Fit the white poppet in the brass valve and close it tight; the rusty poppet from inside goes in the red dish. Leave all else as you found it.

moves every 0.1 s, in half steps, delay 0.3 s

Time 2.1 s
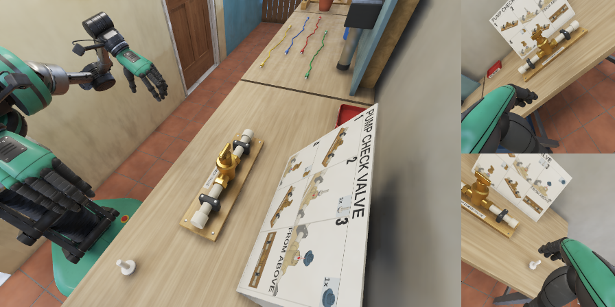C549 R413588309500600500589500454096t515488623i521606624m504606625r487607622l472604602e342558252 L424600407499600500411499546096t515512623i521394624m504394625r487393622l472396602e358609459

hold
B501503497
B504510491
B508521482
B512532472
B516542463
B520550456
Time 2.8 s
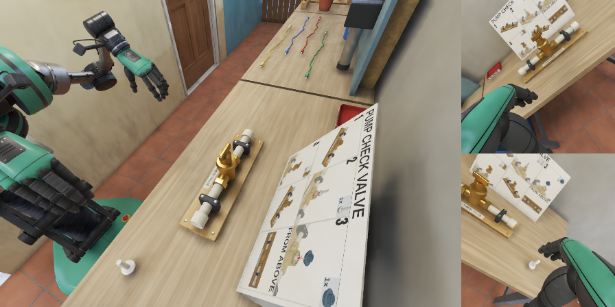C549 R413587308500600501588500452096t515488623i521606624m504606625r487607622l472604602e342558253 L426599406499600500412499548096t515512623i521394624m504394625r487393622l472396602e360609459

R503500501 B523557450
B525562444
B526565441
B527566441
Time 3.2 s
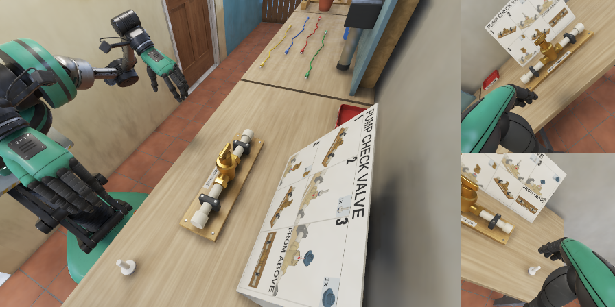C549 R422588309500600500582500443096t515488623i521606624m504606625r487607622l472604602e345558260 L446600405499600500418499557096t515512623i521394624m504394625r487393622l472396602e382609464

B527565442
L499498498 B526563444
B524558448
B521552454
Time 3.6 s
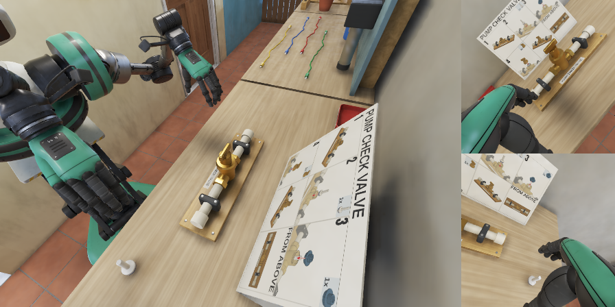C549 R435588307500600500572500431096t515488623i521606624m504606625r487607622l472604602e351558271 L474600399499600500428499570096t515512623i521394624m504394625r487393622l472396602e420609467

B517544461
B513535469
B509524478
B505513489
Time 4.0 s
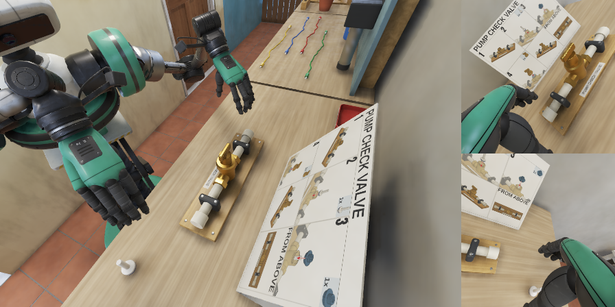C549 R447588304500600500561500421096t515488623i521606624m504606625r487607622l472604602e358558280 L498600389499600500439499579096t515512623i521394624m504394625r487393622l472396602e455609464

hold
hold
hold
hold
